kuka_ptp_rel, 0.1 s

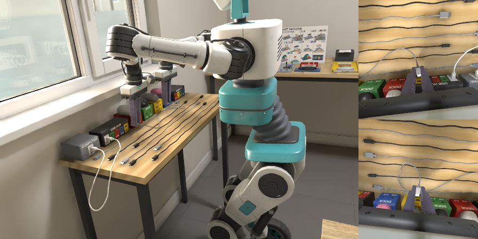R joints 88 34 -88 106 -98 90 -100, 458 -120 62, 12 -2 -99, 13 99 0, 15. L joints 109 32 -115 103 96 -70 68, 478 138 56, 12 1 -99, 0 100 0, 15. Torso joints 298. Base. Camera -148 1071 471, 39 -85 -36, -92 -38 -9

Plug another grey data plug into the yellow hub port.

R: PTP_REL {A1 -0.46, A2 -0.61, A3 -0.37, A4 -1.66, A5 -0.44, A6 -0.63, A7 -1.77}
R: GRIP(0.0)
L: PTP_REL {A1 -0.87, A2 -0.29, A3 0.04, A4 -1.46, A5 -0.10, A6 0.36, A7 -2.27}
L: GRIP(0.0)
